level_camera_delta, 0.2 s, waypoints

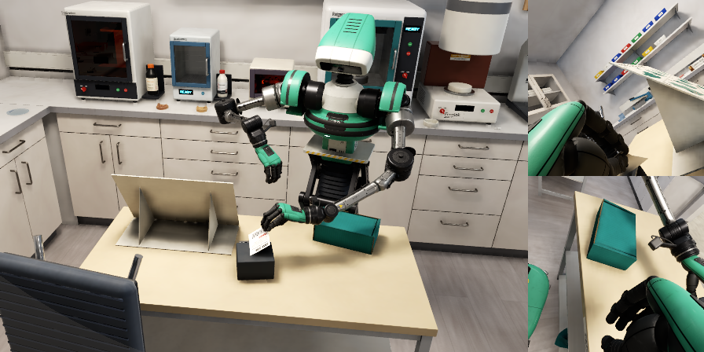R 51 805 1608, -5 99 16, 74 14 -65, 14, tips 15 32 125, 21 61 126, 4 61 126, -13 62 122, -28 63 109. L 30 854 1336, -76 64 -10, 63 77 8, 0, tips 15 -39 124, 22 -51 125, 4 -52 124, -13 -49 122, -28 -49 109. Base. Camera 1818, 1 45 89, 100 -3 0

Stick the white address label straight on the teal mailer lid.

R500500500500500500499t500500500i500499499m500499499r500500500 L510475500500500500500t501490496i499508497m500501500r500501500l500500500 B500500500
